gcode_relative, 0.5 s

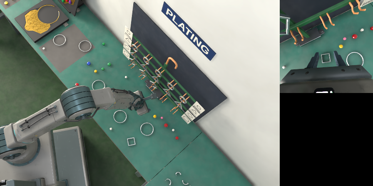R 169 -599 54, 8 -43 -90, -99 -15 -1, 50. Base. Camera -181 -359 1485, 28 -15 -95, -21 -97 9

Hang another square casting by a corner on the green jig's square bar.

G91 G1 X5.0 Y10.2 Z-4.3 A9.8 B2.2 C4.5 S49.7
